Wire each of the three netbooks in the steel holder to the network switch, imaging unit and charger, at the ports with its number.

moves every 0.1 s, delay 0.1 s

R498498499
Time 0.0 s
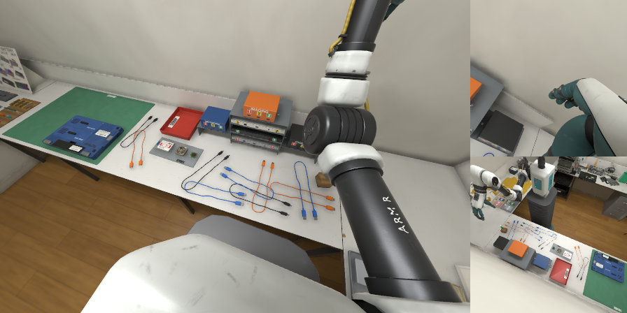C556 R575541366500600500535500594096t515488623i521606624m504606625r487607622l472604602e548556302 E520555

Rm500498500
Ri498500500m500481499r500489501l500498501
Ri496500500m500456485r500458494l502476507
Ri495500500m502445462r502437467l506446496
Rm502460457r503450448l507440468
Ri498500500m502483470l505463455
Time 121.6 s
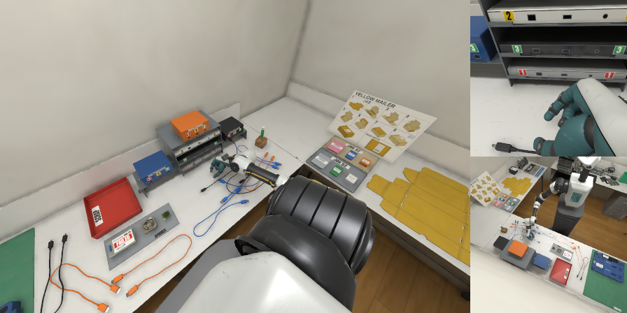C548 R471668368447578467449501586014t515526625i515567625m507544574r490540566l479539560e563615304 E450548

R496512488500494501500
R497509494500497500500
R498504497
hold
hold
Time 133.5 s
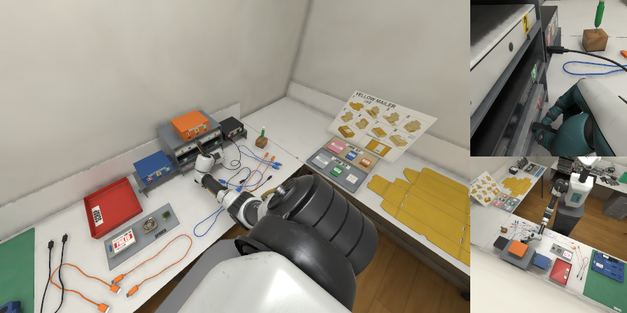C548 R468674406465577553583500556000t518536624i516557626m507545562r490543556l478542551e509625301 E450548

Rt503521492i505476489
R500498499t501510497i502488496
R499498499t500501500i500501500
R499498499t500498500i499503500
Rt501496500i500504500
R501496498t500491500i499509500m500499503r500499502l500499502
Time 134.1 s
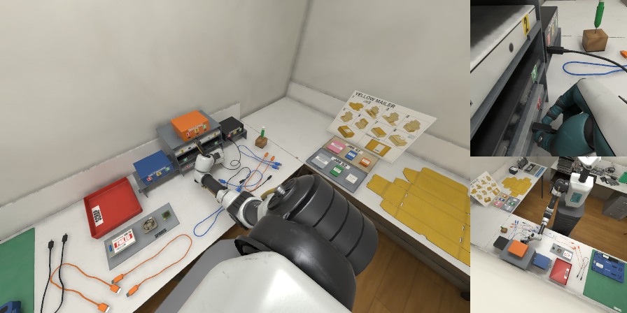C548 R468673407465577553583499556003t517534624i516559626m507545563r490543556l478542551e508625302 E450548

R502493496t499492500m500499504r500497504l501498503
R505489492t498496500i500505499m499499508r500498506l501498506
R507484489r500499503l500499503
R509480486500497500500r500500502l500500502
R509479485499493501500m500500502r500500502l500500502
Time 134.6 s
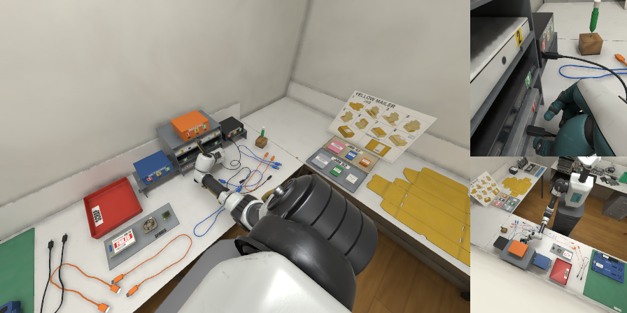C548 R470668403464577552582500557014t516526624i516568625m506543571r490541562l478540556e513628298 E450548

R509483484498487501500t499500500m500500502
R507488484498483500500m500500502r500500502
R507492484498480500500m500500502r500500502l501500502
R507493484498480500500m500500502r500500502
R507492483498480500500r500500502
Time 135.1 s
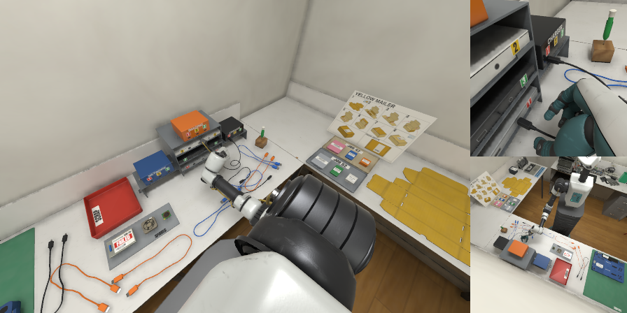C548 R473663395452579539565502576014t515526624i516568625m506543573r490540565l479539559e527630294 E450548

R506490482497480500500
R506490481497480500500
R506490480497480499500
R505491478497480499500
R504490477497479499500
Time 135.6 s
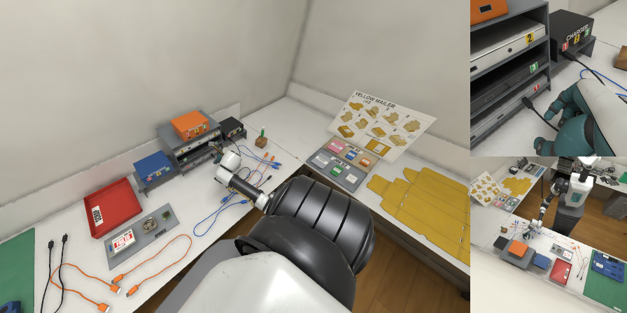C548 R476659385443580516535506594014t515526624i516568625m506543574r490540566l479539559e547627294 E450548

R503491477497479499500
R502491477497480499500
R502491478497480499500
R502491478497480499500
R501491477497480498500
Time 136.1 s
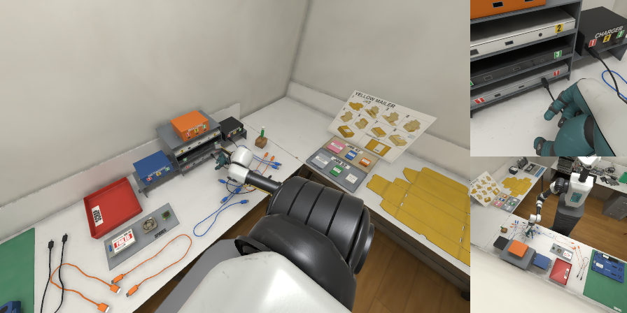C548 R478655373443582491500510599014t515526624i516568625m506543574r490540566l479539559e566616299 E450548

R499490475497480498500
R498491474497482498500
R497493475497485498500
R497495482498490499500
hold
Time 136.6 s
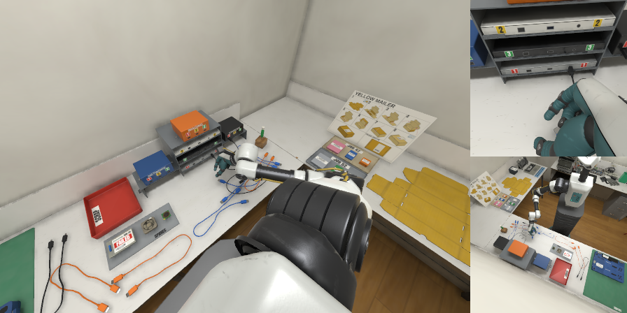C548 R478651359451582471470516594014t515526624i516568625m506543574r490540566l479539559e577601307 E450548

R499499498
hold
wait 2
R498499500
R497499500
hold
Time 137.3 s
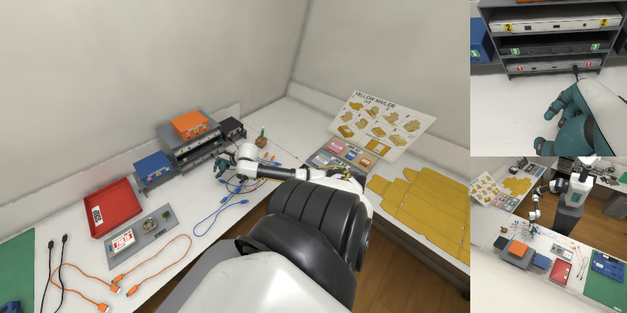C548 R478651358452582470468516594014t515526624i516568625m506543574r490540566l479539559e578600308 E450548

R498499500
hold
R499499500
hold
B500495497
B499487492
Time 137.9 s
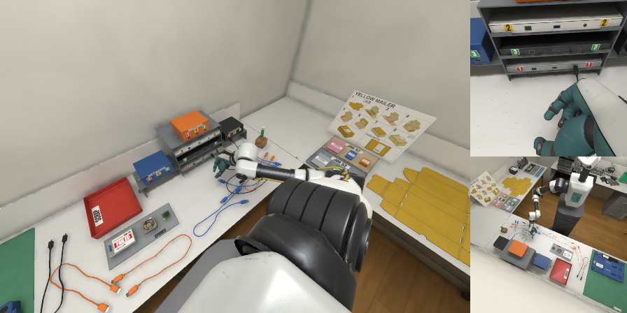C548 R477651359452582470469516594014t515526624i516568625m506543574r490540566l479539559e578600308 E450548

B498477486
B498469481
B498463477
B497458474
B496456473
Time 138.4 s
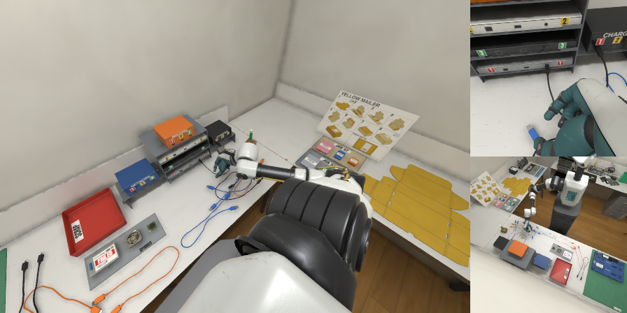C548 R478651359452582470469516594014t515526624i516568625m506543574r490540566l479539559e576600307 E450548

B496457473
B497459474
B497463477
B498469481
B498477486
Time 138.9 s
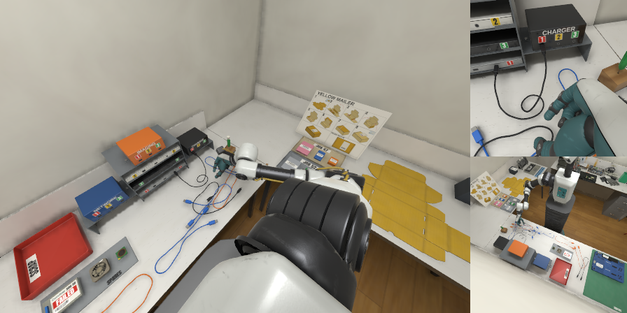C548 R477651358452582470469516594014t515526624i516568625m506543574r490540566l479539559e575600306 E450548

B499486491
hold
hold
hold
hold
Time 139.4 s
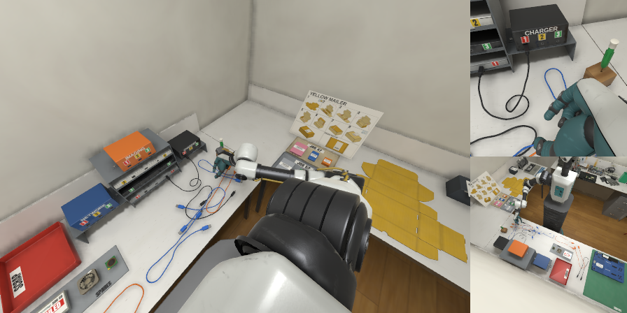C548 R477651358452582470469516594014t515526624i516568625m506543574r490540566l479539559e577601307 E450548

hold
hold
hold
hold
hold
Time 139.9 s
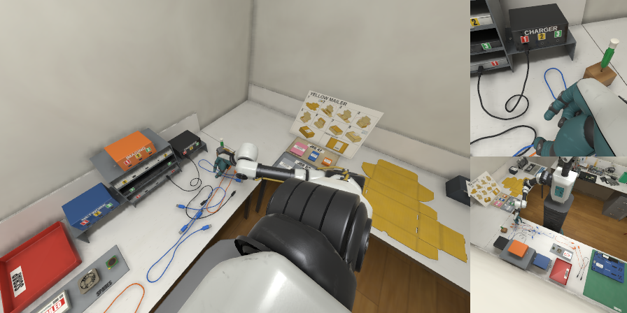C548 R477651359452582470469516594014t515526624i516568625m506543574r490540566l479539559e577600307 E450548

R497504497500497501500
R496510495501494502500
R494515491502491503500
R492518488503488504500
R490522485503486505500
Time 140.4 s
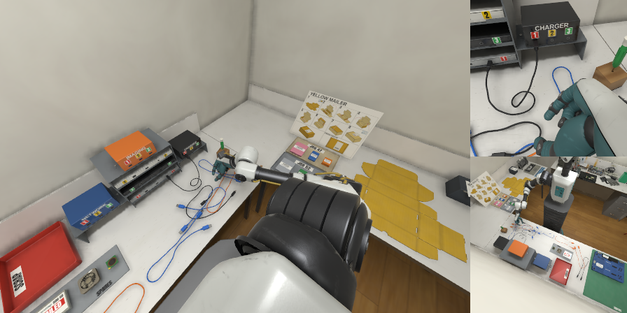C548 R476656356452581467459513590014t515526624i516568625m506543574r490540566l479539559e576604305 E450548

R489524483503486506500
R489524482503486507500
R491523482504487506500
R492520485503489505500
R493517488503491503500
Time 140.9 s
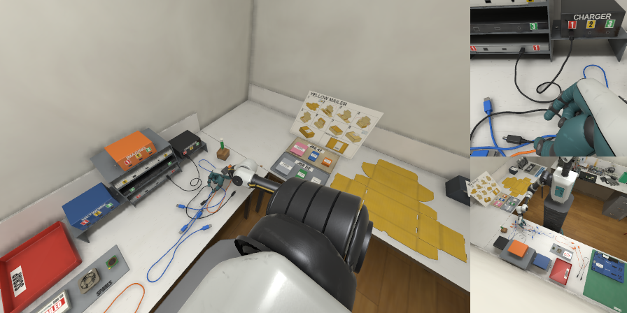C548 R471669347452578459437502577014t515526624i516568625m506543574r490540566l479539559e569615296 E450548

R495514492
R497511495501498501500
R498505498
hold
R499499500
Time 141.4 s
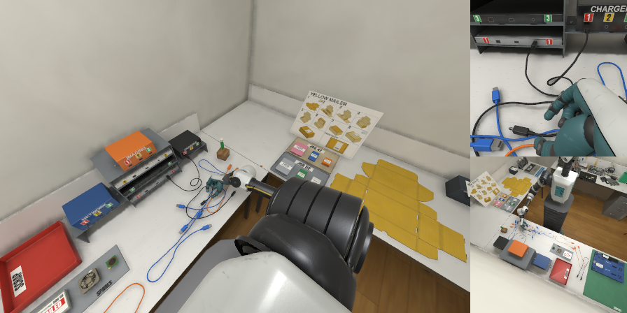C548 R470674345453578458433499574014t515526624i516568625m506543574r490540566l479539559e566618294 E450548

hold
R498500499
R493504494500498499500
R487509490500496499500
R483512487500496500500
R483512487500496500500
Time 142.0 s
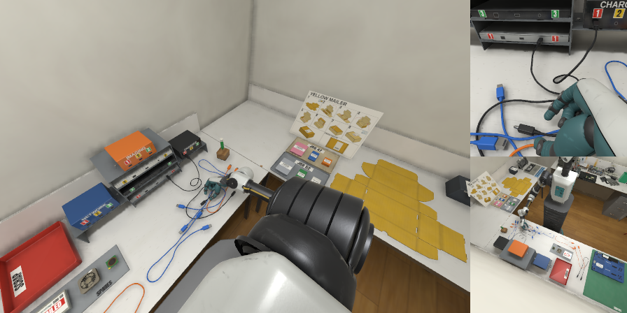C548 R466677342455578457431500572014t515526624i516568625m506543574r490540566l479539559e563621292 E450548

R487513489
R491511492
R495509495
R497506498
hold
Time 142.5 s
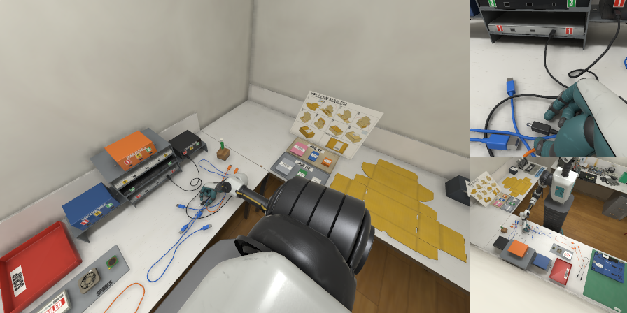C548 R462683338456578455429500570014t515526624i516568625m506543574r490540566l479539559e555626287 E450548

Rt500501500
Rt499501500
R498502498
Rt499504500i500497500
hold
Rt499504500
Rt499505500i500497501
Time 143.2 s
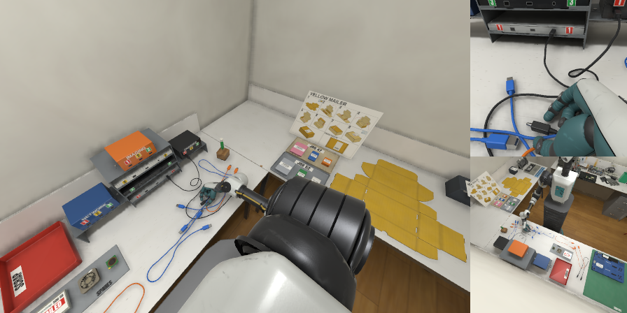C548 R461683338456578455428500570012t516527625i516565625m506543574r490540566l479539559e554627287 E450548

Rt499505500
Rt499501500i500496500
Ri500493499
hold
Ri500495500
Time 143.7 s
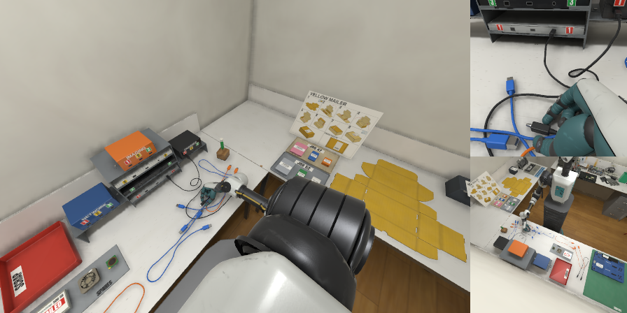C548 R461683338456578455428500570008t517528625i516559625m506543574r490540566l479539559e554627287 E450548

Ri500496500
Ri500496500
Ri501495500
Ri501495500
Rt499505499i501497499
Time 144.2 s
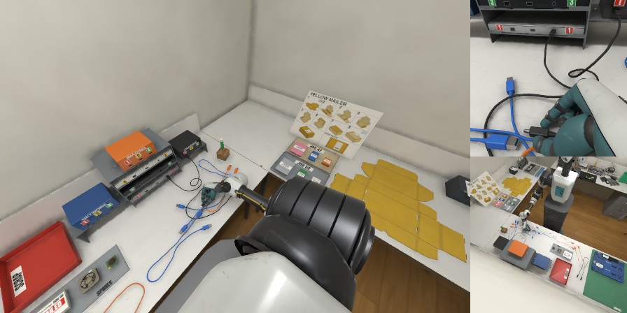C548 R461683338456578455428500570006t517527625i516554626m506543574r490540566l479539559e554627287 E450548

Rt499511498i501492497m500500499r500500499l500500499
Rt500517496i502488495m500500497r500500497l500500497
Rt500522495i502485494
R499499499t500522494m500500497r500500497l501500497
R499497498t500523494i502485494m500500497r500500497l501501498
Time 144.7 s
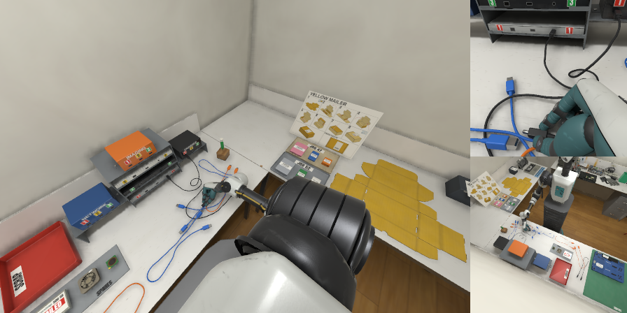C548 R461683338456578455428500570003t516528625i517549625m506543571r490540563l479540556e554627287 E450548

R499497499m500500497l501501498
Rm500500497r500500497l500500498
R499498500
Rt503523494i498485493m500500497r500501497l500500498
hold
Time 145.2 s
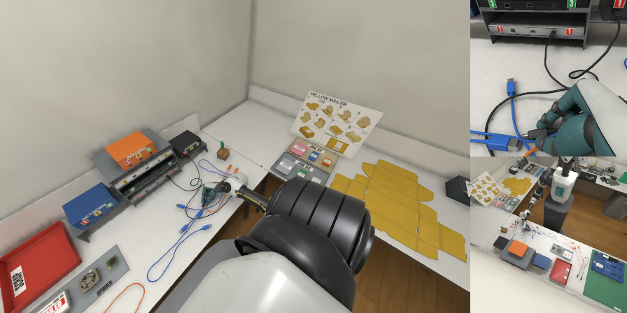C548 R462682338456578455429500570002t513530625i522549625m506543567r490540559l479540554e555626287 E450548

Ri499484493m500500497r500501498l500501498
hold
hold
Rm500501499r499501499l500501499
Rt503518495i502487495
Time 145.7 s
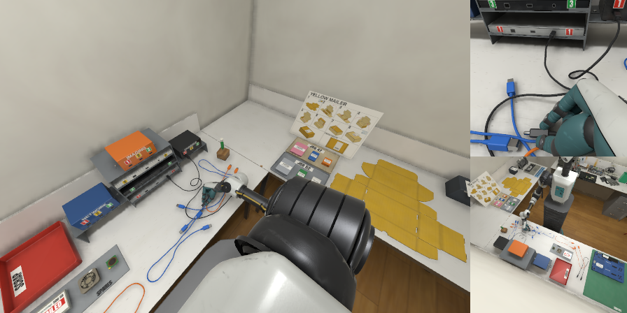C548 R462682338456578455429500570002t512530626i517551625m506543564r490541557l478541551e555626287 E450548

Rt504519494i503485494m500502499r500501499
R498498500t504522494i503483493r500501499
R497494501t504523493i503482492
R493493505500502500500t503519495i500487495
R488495509500506500500t504515496i500490496
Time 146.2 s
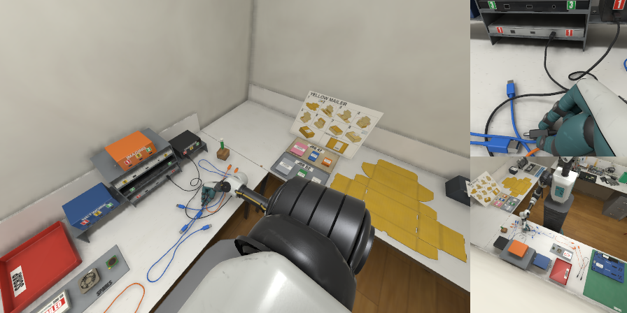C548 R461681339456578455429500570003t511530626i518550625m506546563r490543556l478542551e555626287 E450548

R485500508500508500500m500499501r500500501l501500501
R486504504500507500500m500499502l501499501
R490505500500504500500r500500502
R495505499
Rt504515497i501493498m500500502r500500501l500500501
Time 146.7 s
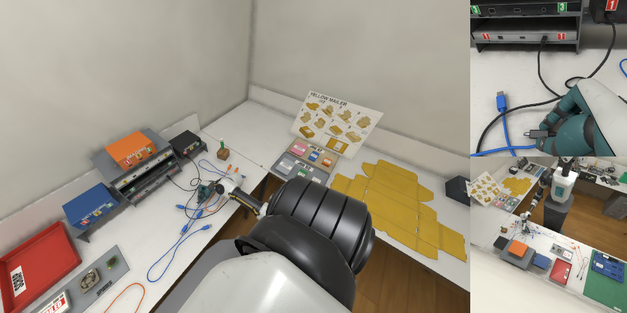C548 R455682342452578460436500577004t512528626i517549625m506545564r490543558l479541552e548630285 E450548

R500502499t503508498i500503500m500499505r500500502l501498502
Rt502501499i498516502m500499508r500497504l501499505
Rt502498498i498519501m500499508r500499504l500499504
R499501499i498519500m500500505r500500502
Rt501496499i500507497r500500502l500500502
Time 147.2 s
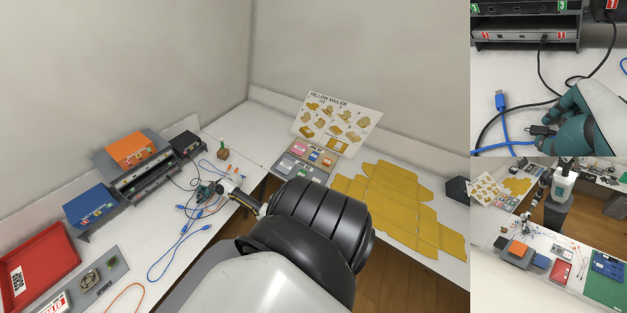C548 R455683342452578460436500577009t515529624i515563627m506543573r490541562l479540556e547630284 E450548

Ri500503498r500500502
Ri500499499l500500502
Ri500499500r500500502
Rt500500501l500500501
R499495499l501500501
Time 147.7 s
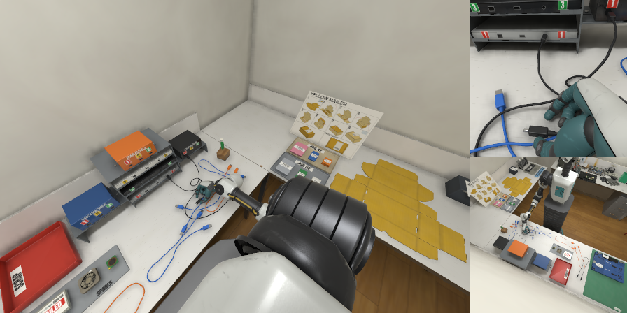C548 R455683342452578460436500577015t516526624i515568625m506543574r490541565l478539559e547630284 E450548

R499490499r500499501
R500489499
hold
R500497500
hold
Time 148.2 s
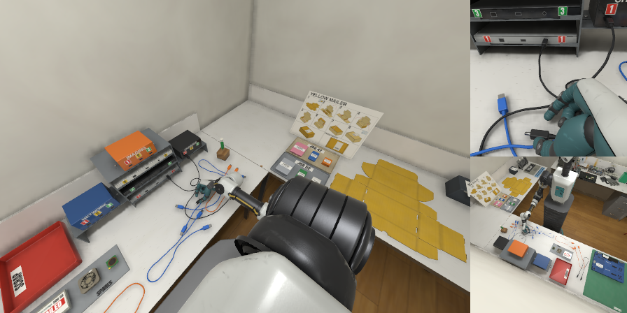C548 R455680341452578460436500577014t516526625i516568625m506543574r490540566l479539559e548629284 E450548

hold
R494497492500495500500t500506500i500497501
R490496484500490500500
R486498482500488500500i500495500
R485501486500488500500t500503499i500496499
R489505492t500507498i501492498m500500498r500500499l500500499
